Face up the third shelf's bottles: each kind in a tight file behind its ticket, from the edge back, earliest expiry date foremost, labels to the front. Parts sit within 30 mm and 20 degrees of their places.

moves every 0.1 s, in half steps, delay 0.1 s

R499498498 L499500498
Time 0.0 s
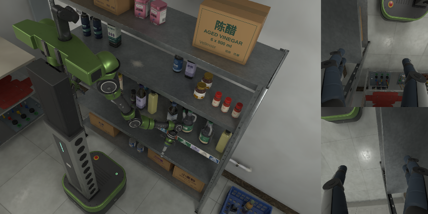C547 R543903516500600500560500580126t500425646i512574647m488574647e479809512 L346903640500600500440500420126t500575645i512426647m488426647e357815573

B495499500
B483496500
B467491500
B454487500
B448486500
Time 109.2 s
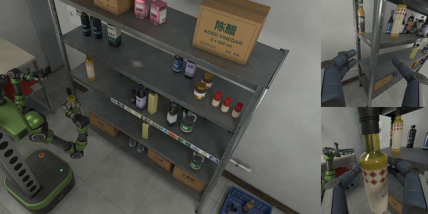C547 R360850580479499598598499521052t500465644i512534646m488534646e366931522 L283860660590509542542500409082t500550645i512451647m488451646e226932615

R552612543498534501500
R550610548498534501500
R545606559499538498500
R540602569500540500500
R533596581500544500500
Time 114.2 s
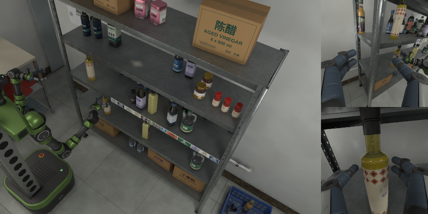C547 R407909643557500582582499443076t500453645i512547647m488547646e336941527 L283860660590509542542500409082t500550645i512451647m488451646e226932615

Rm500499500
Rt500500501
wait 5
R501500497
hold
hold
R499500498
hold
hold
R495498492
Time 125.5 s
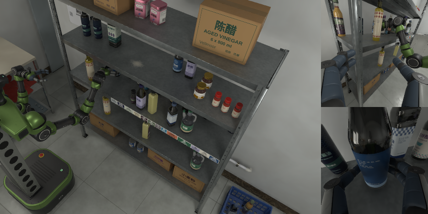C547 R428846671570531564568501426055t500463645i512535647m488535646e368894576 L291854648599507514514500401085t500551645i512449647m488449647e230928622

R419494386 L542466440500546496500
R420496385 L542466440500546496500
R420496385 L542466440501546497500
R420498385 L543464438500546496500
R419496386 L543466438500546496500
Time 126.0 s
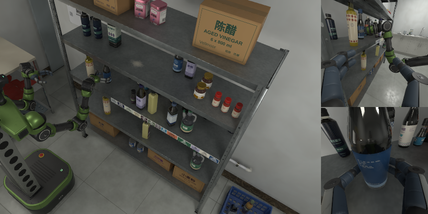C547 R412846647570531564568501426055t500463645i512535646m488535646e364907569 L300846635598504480480500402085t500551645i512449647m488449647e241922628

R419496386 L543466438500544496500
R420496387500498500500 L542466440498544497500
R421498396500492500500 L541466442498542497500
R423498411500486500500 L539468446498540497500
R429498434498474501500 L531476456499532498500
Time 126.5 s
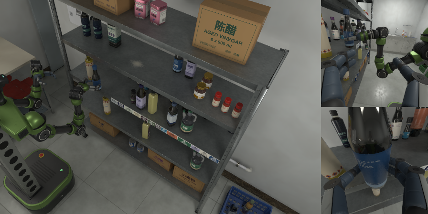C547 R395846624569530566569501427055t500463645i512535646m488535646e361914564 L309839621586501449449500414085t500551645i512449647m488449647e254916630

R433498455498464501500 L521482467499522498500
R439498473497456499500 L510490482500512500500
R442498485499454498500
R447498492500452500500
R449498495500452500500
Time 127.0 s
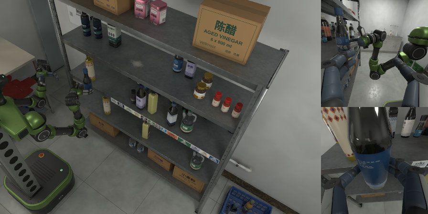C547 R380846615551531580584500446055t500463645i512535647m488535646e366915559 L314836615577500436436500423085t500551645i512449647m488449647e262912630

R447498492500452500500
R444498487500452500500 L499500498
R438498481500452500500
R435498478500450500500
R431498471500450500500i500465489m500466489
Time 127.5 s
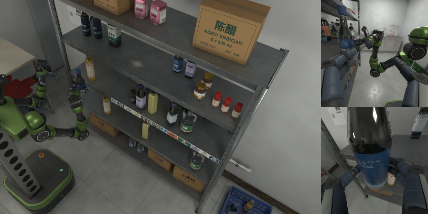C547 R368847613521531593598500478055t500463645i512535647m488535646e370915554 L314836615577500436436500423085t500551645i512449647m488449647e262912630

R429498465500452500500
R425498458500452500500
R420498454500452500500
R417498453500452500500
R420498457500452500500
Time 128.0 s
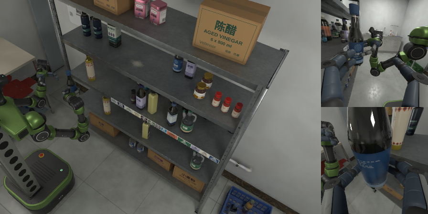C547 R352847606487531594599500514055t500463645i512535647m488535646e372915552 L314836615577500436436500423085t500551645i512449647m488449647e262912630

R426498462498454501500
R435498470499456503500
R451496479501466502500
R465496487500476500500
R480496491500486500500
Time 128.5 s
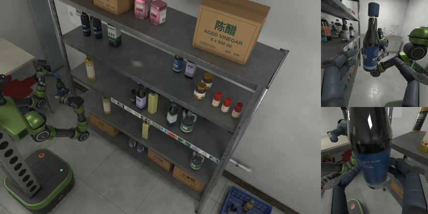C547 R336848598457531585589500545055t500463645i512535647m488535646e370916553 L314836615577500436436500423085t500551645i512449647m488449647e262912630

hold
hold
hold
hold
hold
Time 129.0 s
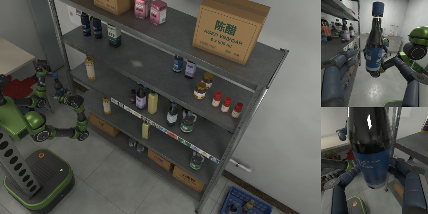C547 R334847598452531582586500550055t500463645i512535647m488535646e370916554 L314836615577500436436500423085t500551645i512449647m488449647e262912630

R497498499
hold
hold
R499498498
hold
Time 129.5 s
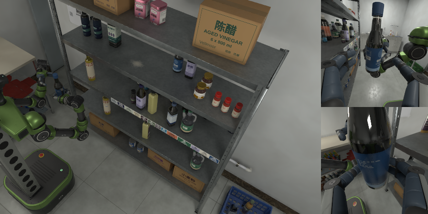C547 R334848598452531582587500550055t500463645i512535647m488535646e369916554 L314836615577500436436500423085t500551645i512449647m488449647e262912630

hold
hold
L505498492
L515498486
L529500472
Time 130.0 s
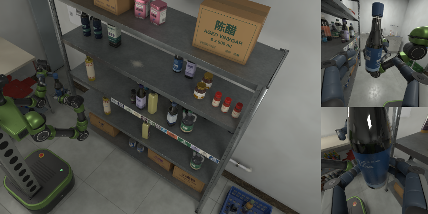C547 R334848598452531582587500550055t500463645i512535647m488535646e369916554 L314836615577500436436500423085t500551645i512449647m488449647e263912630

L543500463
L547500458
L545498459
L540498462
L538498466
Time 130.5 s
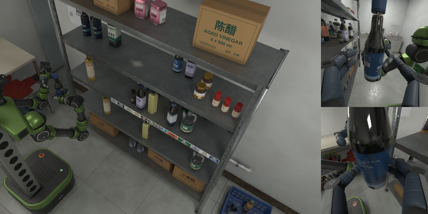C547 R334848598452531582587500550055t500463645i512535647m488535646e369916554 L323836608577500436436500423085t500551645i512449647m488449647e268913626

L534500468
L531500470
L522498476
L517498482
Rt500539486i500465488 L508498490
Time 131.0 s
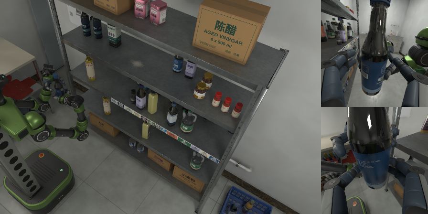C547 R334848598452531582587500550055t500463645i512535647m488535646e369916554 L330836602577500436436500423085t500551645i512449647m488449647e273913622

hold
hold
Lt500495500i500504500m500504500
Lt500494500i500505500m500505500
Lt500494500m500505500
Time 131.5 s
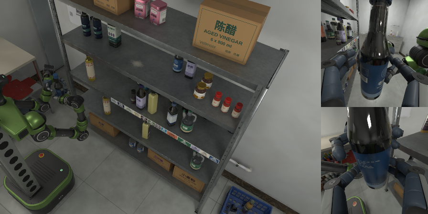C547 R334848598452531582587500550055t500463645i512535646m488535646e369916554 L331836601577500436436500423082t500550645i512451647m488451646e274913621

Lt500494500i500505500m500505500
Lt500494500i500505500m500505500
Lt500495500i500505500m500505500
Lt500495500i500505500m500505500
Lt500495500i500505500m500505500
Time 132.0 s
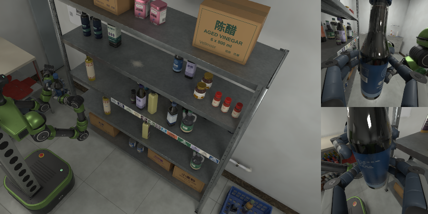C547 R334848598452531582587500550055t500463645i512535646m488535646e369916554 L331836601577500436436500423067t500542645i512457647m488457646e274913621

Lt500495500i500505500m500505500
Lt500500501i500505500m500505500
Lt500499500i500501500m500501500
Lt500484497i500512498m500512498
Lt500467490i500523495m500523495
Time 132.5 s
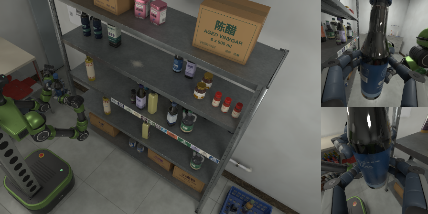C547 R334848598452531582587500550055t500463645i512535646m488535646e369916554 L331836601577500436436500423061t500540646i512461647m488462647e274913621

Lt500458483i500532491m500532491
Lt500460484
Lt500460484i500534491m500534491
hold
hold
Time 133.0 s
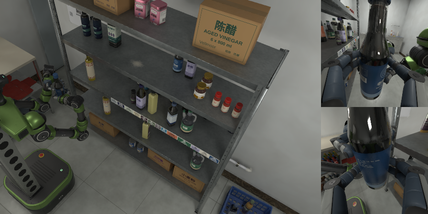C547 R334848598453531582587501550055t500463645i512535646m488535646e369916554 L331836600577500437437500423056t500535644i512462646m488462646e274913621

R498498497t500521496i500482496m500482496
Rt500499500i500499500m500499500
Rt500499500i500501500m500501500 L497498499501502497500
Rt500498500i500502500m500503500
Rt500497500i500503500m500503500
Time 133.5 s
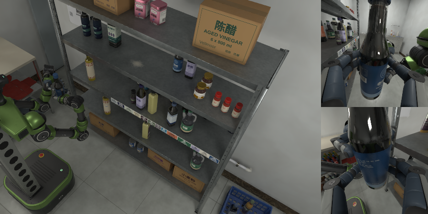C547 R334848598453531582587500550059t500461645i512537647m488537646e369916554 L331836601577500436436500423056t500535644i512462646m488462646e274913621

Rt500492500i500508500m500507500
Rt500491500i500510500m500510500 L499496498500500500500
Ri500508500m500507500
Ri500503500
hold
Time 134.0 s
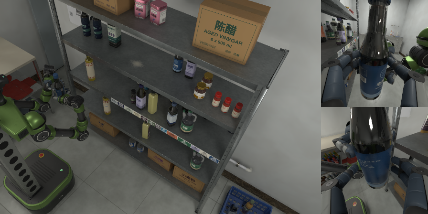C547 R334848598452531582587500550077t500453645i512547647m488546646e369916554 L332836601577500436436500423056t500535644i512462646m488462646e274913621

R500498496 L496496498
R505498485
R512498471
R524500453
R534500442500502500500
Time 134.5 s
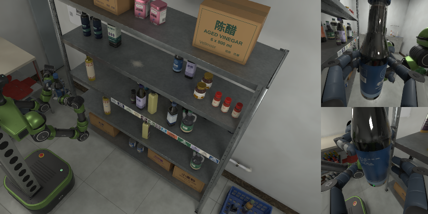C547 R335848596452531582587500550078t500452645i512547647m488547646e371916553 L331836601577500436436500423056t500535644i512462646m488462646e274913621

R545502440503504501500
R557506451504512502500
R571516473509520503500
R585522495512530504500
R597528513515538505500
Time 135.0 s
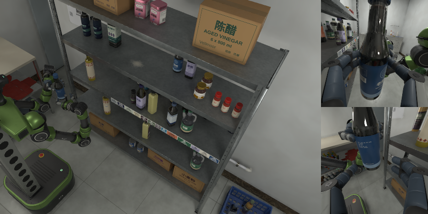C547 R346849585457528586589500545078t500452645i512547647m488547646e376918540 L331836601577500436436500423056t500535644i512462646m488462646e274913621

R602530522515542505500
R605532525517544504500
R602532525517544504500
R599530524517544501500 Lt500462485i500535490m500534490
R585526521514538500500
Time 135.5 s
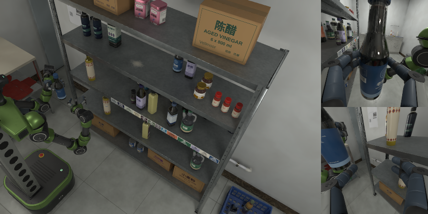C547 R370856591486515598599500514078t500452645i512547647m488547646e368929527 L332836601577500436436500423056t500535644i512462646m488462646e274913621

R563520516512528500500
R540512510507518500500
hold
hold
hold
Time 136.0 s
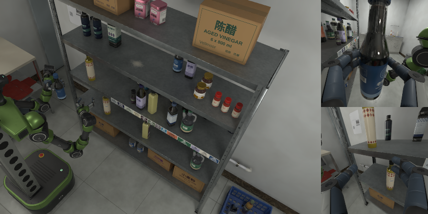C547 R382860593502508600600500498078t500452645i512547647m488547646e363932524 L332836601577500436436500423056t500535644i512462646m488462646e274913621

hold
hold
hold
R496496500 L494494499
hold
hold
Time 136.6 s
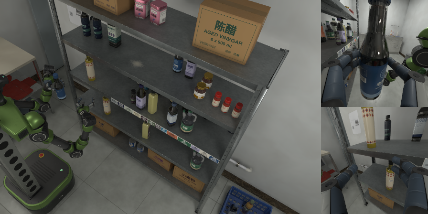C547 R382859594503508600600500497078t500452645i512547647m488547646e363932524 L331836601577500436436500423056t500535644i512462646m488462646e274913621

hold
hold
hold
B500497500
B500492500
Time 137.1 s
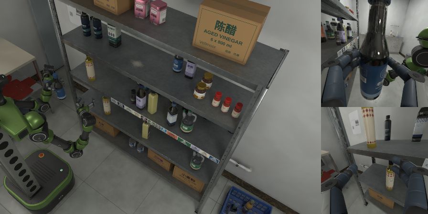C547 R382859594503509600600500497078t500452645i512547647m488547646e364932524 L331836601577500436436500423056t500535644i512462646m488462646e274913621

B499486500
B499481500
B499477500
B499473500
B499469500
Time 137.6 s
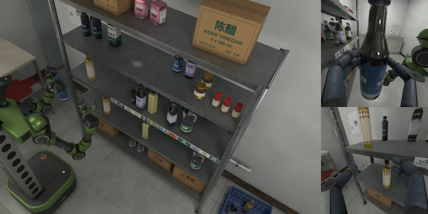C547 R389859589503508600600500497078t500452645i512547647m488547646e369932520 L338836596577500436436500423056t500535644i512462646m488462646e280913617

L499496498 B499464500
B499460500
B498456499
B498453499
R498498497 B498449500
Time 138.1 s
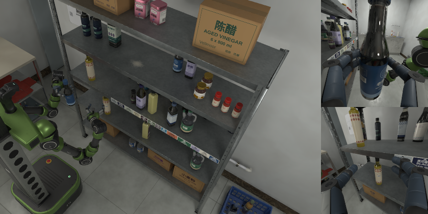C547 R405859577503509600600500497078t500452645i512547647m488547646e385932509 L355836584577500436436500423056t500535644i512462646m488462646e295913606

B498445500
B498442500
B498439500
B498436500
B498432499
